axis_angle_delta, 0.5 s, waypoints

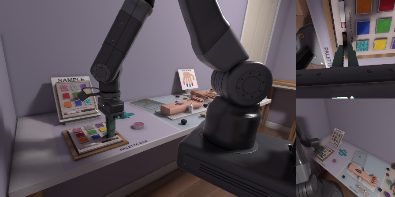R 404 176 44, 0 0 -100, 96 -30 0, 8. Base. Camera 3 514 318, 56 -78 -27, -80 -59 5

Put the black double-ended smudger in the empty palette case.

position: 0.1 0.1 -0.4; rotation: 0.72 0.69 -0.01 0.2; gripper: 0.7
base: 0.0 0.0 0.0
